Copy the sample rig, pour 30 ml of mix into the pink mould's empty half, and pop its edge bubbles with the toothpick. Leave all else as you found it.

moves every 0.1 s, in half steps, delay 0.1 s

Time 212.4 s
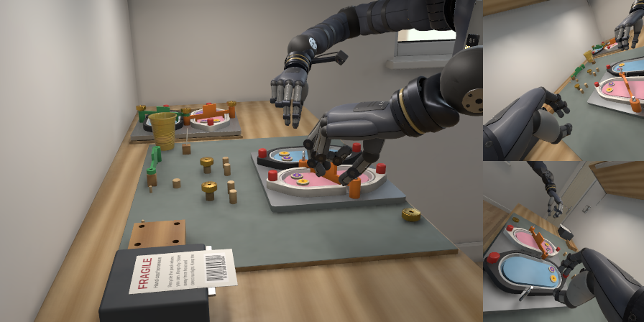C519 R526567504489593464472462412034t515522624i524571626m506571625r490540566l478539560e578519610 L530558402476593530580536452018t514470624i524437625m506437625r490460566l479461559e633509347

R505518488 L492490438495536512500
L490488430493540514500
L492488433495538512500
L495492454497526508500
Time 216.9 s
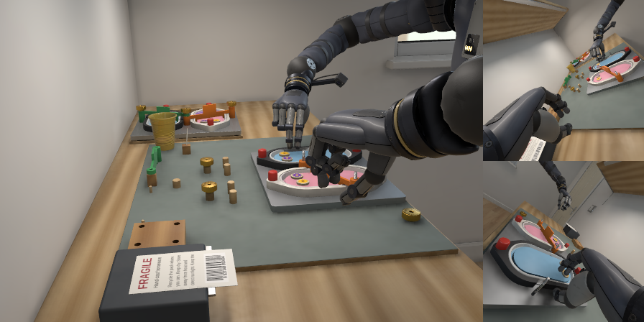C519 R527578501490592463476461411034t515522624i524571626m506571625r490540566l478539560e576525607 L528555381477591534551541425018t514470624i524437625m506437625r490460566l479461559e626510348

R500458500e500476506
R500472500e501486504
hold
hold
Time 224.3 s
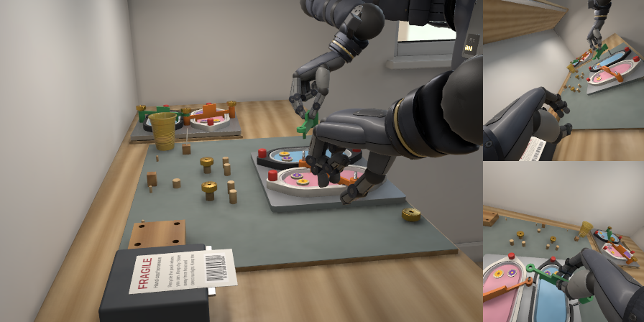C519 R533559491491595472405500530000t515540624i523554625m506554625r490542556l478542551e548502575 L528555381477591534551541425018t514470624i524437625m506437625r490460566l479461559e626510348

hold
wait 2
R502502499
R502506499501500504500
R502510499502500506500
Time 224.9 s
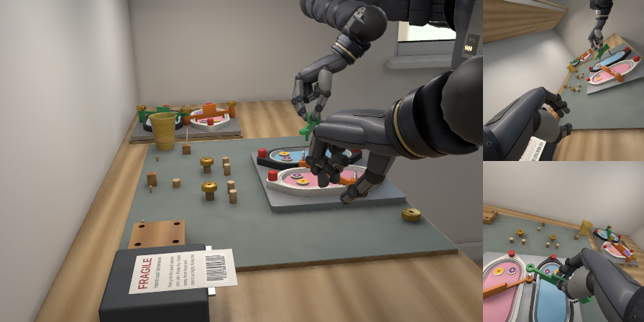C519 R534560491491596472405500530000t515540624i523554625m506554625r490542556l478542551e548502575 L528555381477591534551541425018t514470624i524437625m506437625r490460566l479461559e626510348

R502510499504500505500
R502508499
R500506500
R498506501
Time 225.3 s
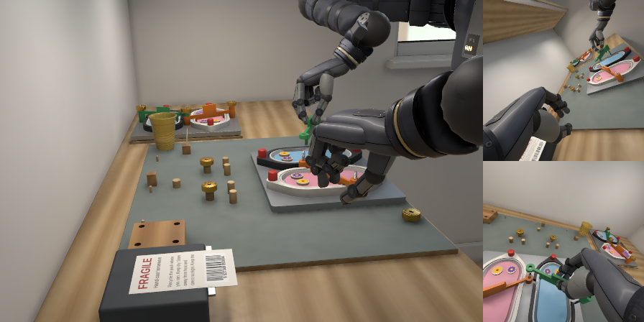C519 R534562490488596474405496530000t515540624i523554625m506554625r490542556l478542551e547504573 L528555381477591534551541425018t514470624i524437625m506437625r490460566l479461559e626510348

R498508501
R500508500
R500504500498500501500
hold
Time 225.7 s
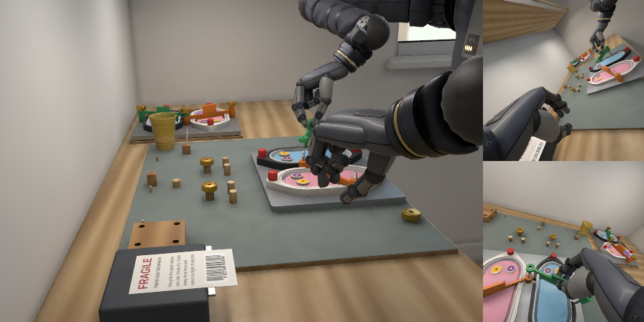C519 R534563490488596474405496530000t515540624i523554625m506554625r490542556l478542551e547505573 L528555381477591534551541425018t514470624i524437625m506437625r490460566l479461559e626510348

hold
hold
hold
R500502500
R500506500
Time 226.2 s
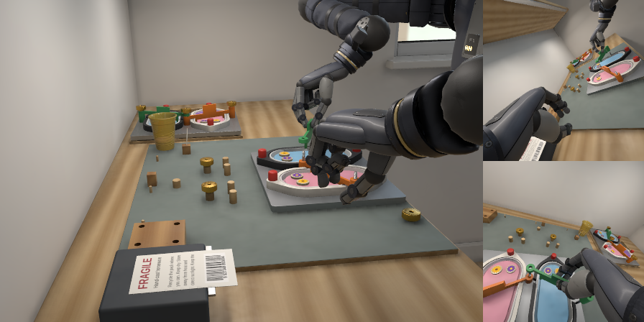C519 R533563490487596473405496530000t515540624i523555625m506554625r490542556l478542551e547505573 L528555381477591534551541425018t514470624i524437625m506437625r490460566l479461559e626510348

R499510498
R500510500
R501510502
R501510502
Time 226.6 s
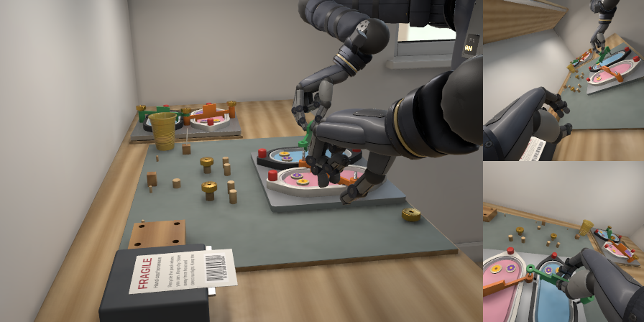C519 R533565490487596473405496530000t515540624i523555625m506554625r490542556l478542551e547506573 L528555381477591534551541425018t514470624i524437625m506437625r490460566l479461559e626510348

R501510502
R501510502
R501512502
R500512500
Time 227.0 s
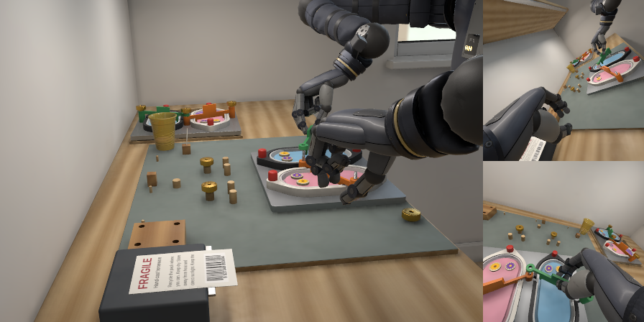C519 R534567491487596473405496530000t515540624i523555625m506554625r490542556l478542551e547508573 L528555381477591534551541425018t514470624i524437625m506437625r490460566l479461559e626510348

R500512500
R500510500e499500498
R500510500
R500510500
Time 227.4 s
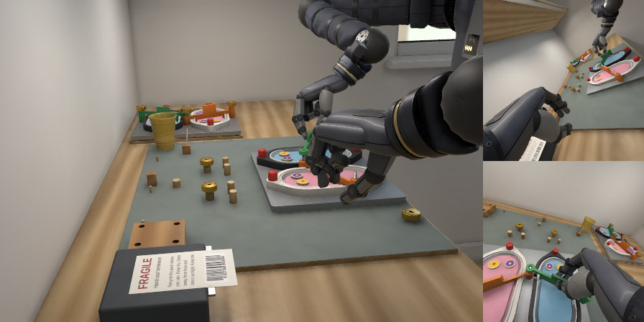C519 R534570491488596473405496530000t515540624i523555625m506554625r490542556l478542551e547509573 L528555381477591534551541425018t514470624i524437625m506437625r490460566l479461559e626510348

R500512500
R500512500
R500510500
R500510500
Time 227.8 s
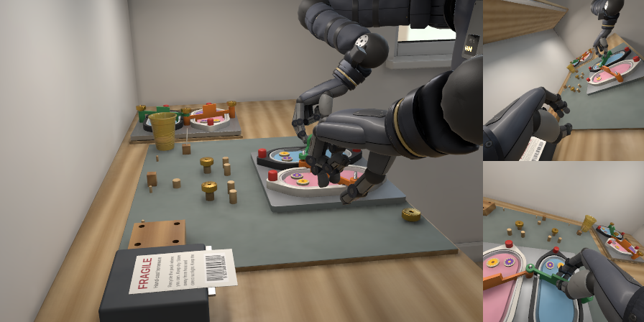C519 R534572491487596473405496530000t515540624i523554625m506554625r490542556l478542551e547510572 L528555381477591534551541425018t514470624i524437625m506437625r490460566l479461559e626510348

R500510500
hold
hold
R500504500t502517493i498491497m500491496r500501500
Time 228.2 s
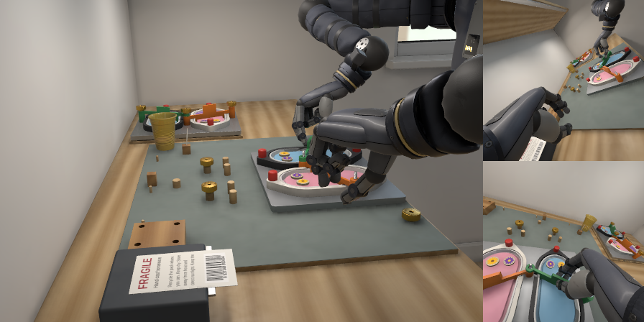C519 R534574491487595473405496530000t515540624i523554625m506554625r490542556l478542551e547511572 L528555381477591534551541425018t514470624i524437625m506437625r490460566l479461559e626510348

R500502500t501508497i499496498m500496498
Rt500499500i500501500m499500500r500499500
Rt500498500i500502500m499502500r500499500
Rt500498500i500503500m500503500
R500500500t500497500i500504500m500504500
Rt500494500i500507500m500507500r500499502l500499501
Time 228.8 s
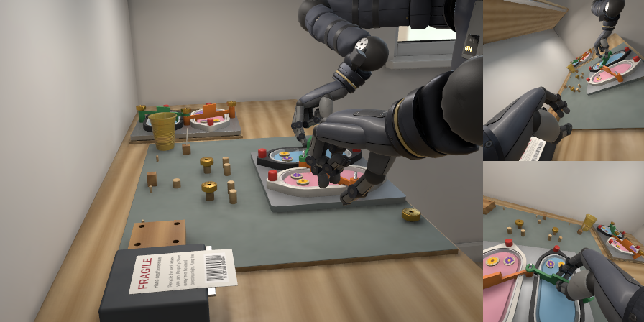C519 R534574491487596473405496530005t515537624i523557625m506556625r490542556l478542551e547511572 L528555381477591534551541425018t514470624i524437625m506437625r490460566l479461559e626510348

Rr500499506l500498505
Rt500496500r500499506l500499504
Rl501498504
Rr500500502l501499504 Lt500506501i499492502m500504497
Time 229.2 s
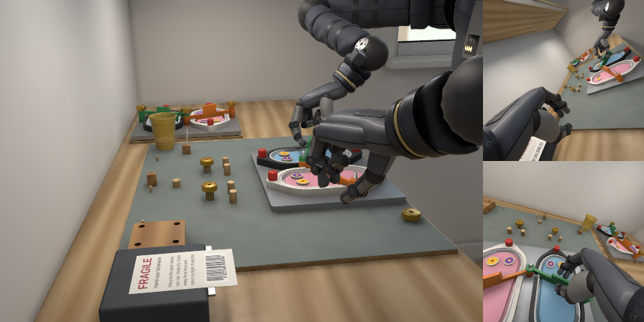C519 R534574490487596473405496530017t515531624i523563625m506563625r490541561l478540555e547511572 L528555381477591534551541425018t514470624i524437625m506437625r490460566l479461559e626510348

Rr500500502l501500504 Lt500519503i498478504m499516484
Rr500500502 Lt500533501i495468501m499518467
Rr500500502 Lt501535497i493468496m501514459
Rr500500502l500500501 Lt501524496i494479495m501504472
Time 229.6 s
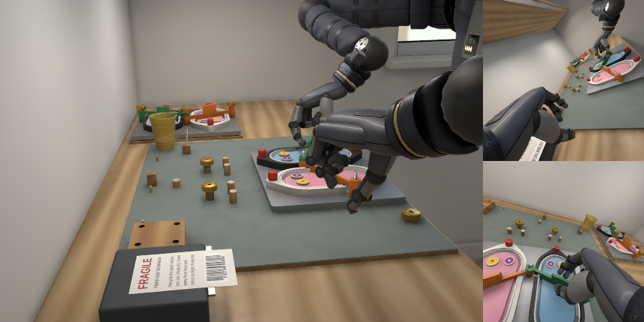C519 R534574490487596473405496530018t515531624i523563625m506563625r490541564l479539559e547511572 L528555381477591534551541425040t514488627i522415629m505452607r490460566l479461559e626510348

Li496490497m501501487
Lm500500494
Lm500500495
R501494502 L498500504t500491501i500505501
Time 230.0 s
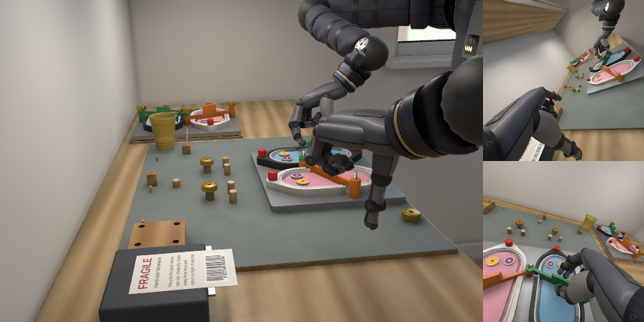C519 R534574491487596473405496530018t515531624i523563625m506563625r490541566l479539560e547511572 L528555381477591534551541425071t515512623i516394624m506457578r490460566l479461559e626510348

R498472504 L486506520496500498500t500484502i500511502
R495454512500498500500e506466519 L472510540493500495500t500485501i500513501
R486458536504490499500e522460550 L457516564492500494500t500488500i500513500e478498506
R477470562507482499500e541464578 L445520580488498492500t500490500i500511500e434502512
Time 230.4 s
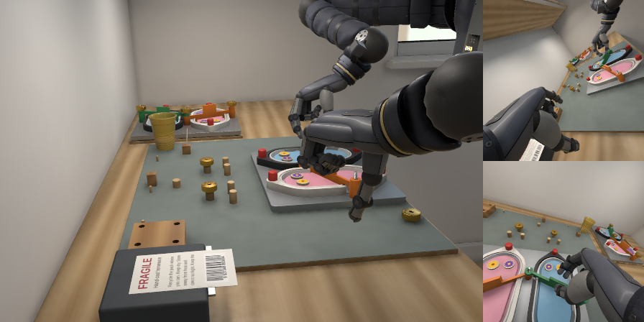C519 R533568492487596473405496529018t515531624i523563625m506563625r490541566l479539560e547508574 L525556385479592532552539424052t515498625i516405626m506457574r490460566l479461559e622510348

R471480586510478499500e563472604 L440522589487498491500t500487500i500512500e422500520
R464482600511476498500e580478611 L440520589488498492500t500489500i500512500e417494524
R464484602511474498500e592482606 L441522588488498492500t500498500i500503500
R463484601513474500500 L441522585486498493500t500492499i500509499m500500498r500499498l500499498
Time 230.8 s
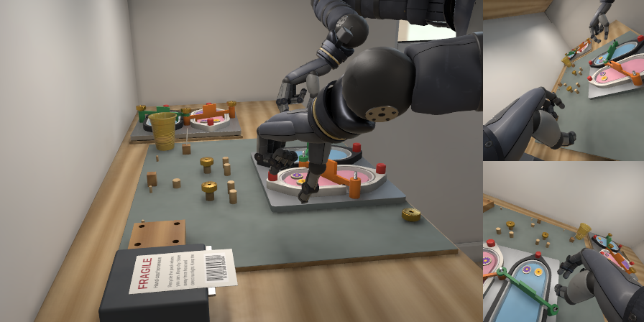C519 R527563509492597479401495514018t515531624i523563625m506563625r490541566l479539560e560501594 L513561403484596524555528421030t515484625i516421625m506457574r490460566l479461559e607510352

R463484601513474500500 L441522585486500493500t500498500i500503500m500499500r500499500l500499500
R463484604513472500500 L441522585488500492500t500501500i500501500l500500501
R463484604513472500500 L440522586488498492500t500493499i500508499m500500499r500500499l501500500e410486564
R464484602513474500500 L440522586488498492500t499500500i499500500m500500501r500500501l501500500
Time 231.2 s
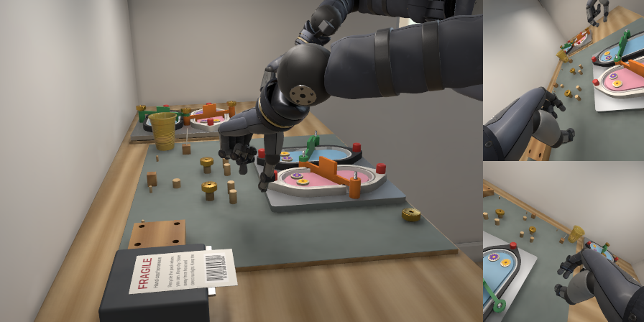C519 R520560531496599487400496494018t515531624i523563625m506563625r490541566l479539560e580500612 L500566421491599514556517419025t515481625i516425625m506456574r490459566l478461559e587508363

R463484601513474500500 L441522585488498492500
R464484600513474500500 L444526582488498492500t500503500m500500501l500500501
R466484593511474498500 L448520577488498495500i500499500
R473488579510478499500e517502504 L457516564490498495500e447496580
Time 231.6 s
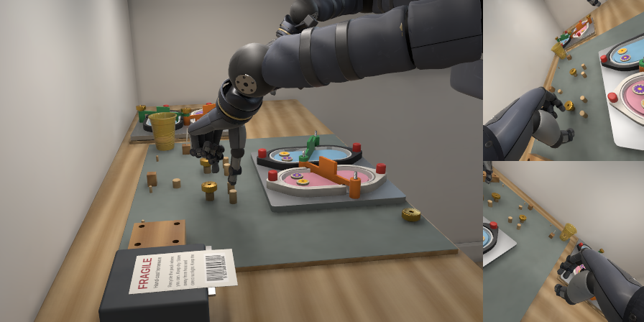C519 R512556553499600495403498475018t515531624i523564625m506563625r490541566l479539560e593501618 L488571440497600505558506419024t515480624i515426625m506456574r490459566l479461559e569507380

R484492551507486499500e511502504 L473510539495500497500
R494494524504492502500 L487504516497500500500
R498496507 L497502503
hold
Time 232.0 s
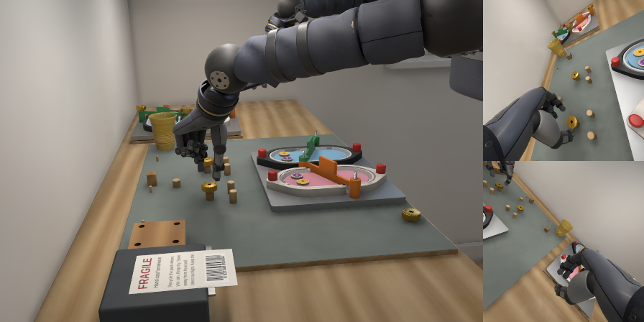C519 R508555566500600499407500464018t515531624i523564625m506563625r490541566l479539560e597502620 L481574449500600500559500419024t515480624i515426625m506456574r490459567l479461560e562507392

L500500500500500500500
hold
hold
hold
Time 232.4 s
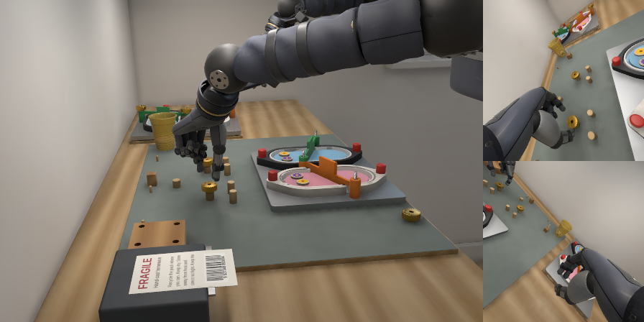C519 R508554566499600500407499464018t515531624i523564625m506563625r490541566l479539560e597502620 L481574449500600500559500419024t515480624i515426625m506456574r490459567l479461560e562507393

hold
hold
L502514499
L502530499
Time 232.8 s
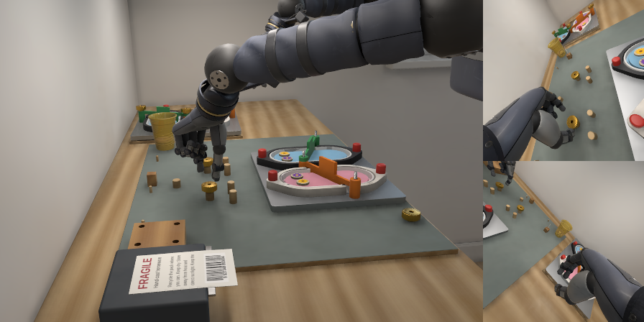C519 R508554566499600500407499464018t515531624i523564625m506563625r490541566l479539560e597502620 L481574449500600500559500419024t515480624i515426625m506456574r490459567l479461560e562507393

L502536499
L500530500
L501518502
hold
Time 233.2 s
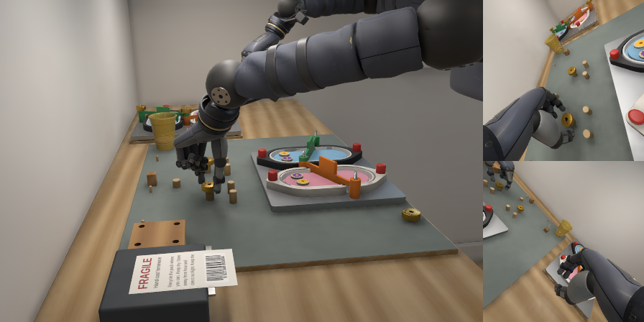C519 R508555566499600500407500464018t515531624i523564625m506563625r490541566l479539560e597502620 L481580449500600500559500419024t515480624i515426625m506456574r490459567l479461560e561511393

hold
L502500499t500496500i500504500
Lt500495500
Li500504500
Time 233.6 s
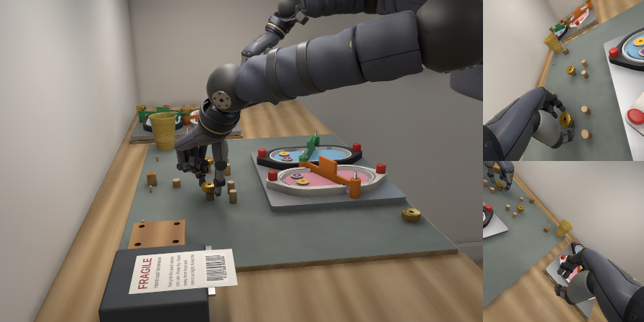C519 R508554566499600500407499464018t515531624i523564625m506563625r490541566l479539560e597502620 L482581449500600500559500419020t515477624i515428625m506457574r490459567l479461560e562512393

Lt500496500i500504500
Lt500497500i500504500
Lt500497500i500505500
Lt500497500i500505500
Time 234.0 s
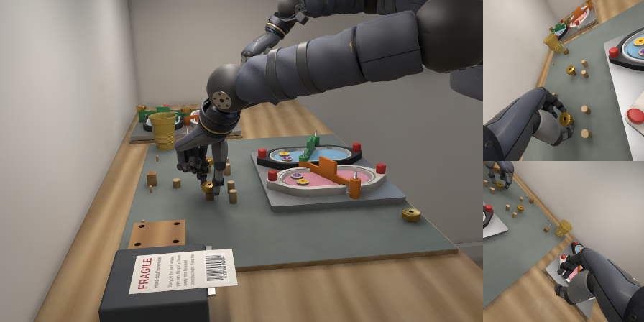C519 R508554566499600500407499464018t515531624i523564625m506563625r490541566l479539560e597502620 L482581449500600500559500419015t515474624i515432625m506457574r490459567l479461560e562512393

Lt500496500i500505500
Lt500498499i500503499r500500499
Lt501493498i501507498m500500498r500500497l500500498
Lt501489497i502510497m500500497
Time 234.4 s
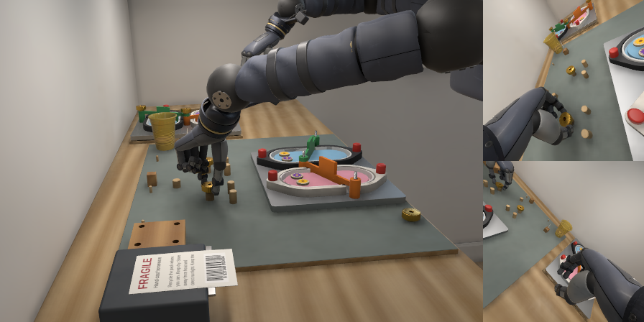C519 R508554566499600500407499464018t515531624i523564625m506563625r490541566l479539560e597502620 L482581449500600500559500419013t515473624i515434626m506457574r490459566l479461560e562512393

Li501510497m500500497r500500497l501500497
Lt501489497i501511497m500500497r500500497
Lm500500497r500500497l501499497
Lm500500497r500500497
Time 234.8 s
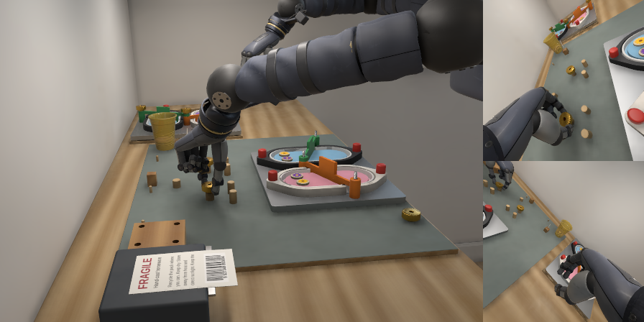C519 R508554566499600500407499464018t515531624i523564625m506563625r490541566l479539560e597502620 L482581449500600500559500419012t515472624i515435625m506456570r490459562l479461556e562512393

Lm500500497r500500497l500500498
Lt500490498m500500497l500500498
L500494500m500500497r500499497l500500498
L500472500
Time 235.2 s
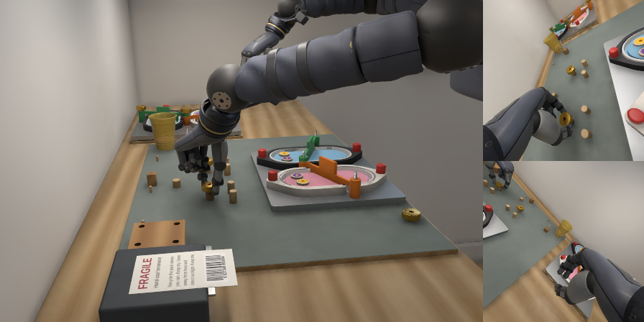C519 R508554566499600500407499464018t515531624i523564625m506563625r490541566l479539560e597502620 L482581449500600500559500419012t515472624i515435625m506456566r490460559l479460554e562512393

L500448500m500499497l500499498e502464493
R502500499 L507436502t501489497r499499499
L515438505500496500500
L529454515500480500500
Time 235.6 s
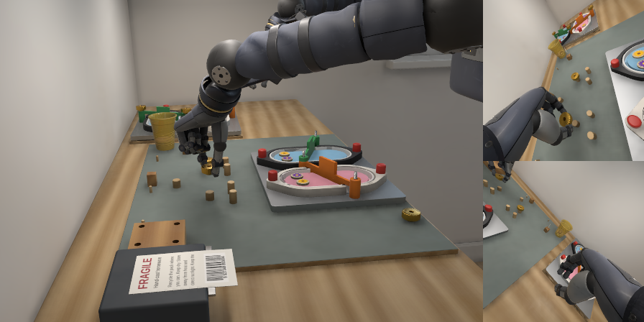C519 R508555565499600500407499464018t515531624i523564625m506563625r490541566l479539560e597502620 L482570449500600500559500419012t515472624i515435625m506455563r490458557l479459551e562506392

L541474523499464498500r500499499l500499499e518418487
L548488525500460500500e514406504
L548494525500462500500e511404522
L548500525502464499500e509410537
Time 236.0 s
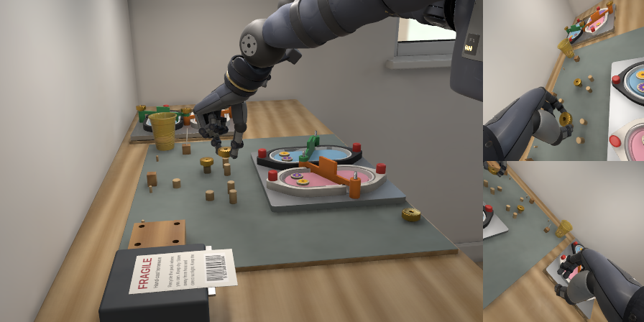C519 R508555565499600500407499464018t515531624i523564625m506563625r490541566l479539560e597502620 L491565454499600499577500436012t515472624i515435625m506455563r490457556l478458551e565490389

L548500525502464499500e508424540
L551498525500464497500e508450528
L551498525499462498500e504482507
L549498526500462500500e499506496
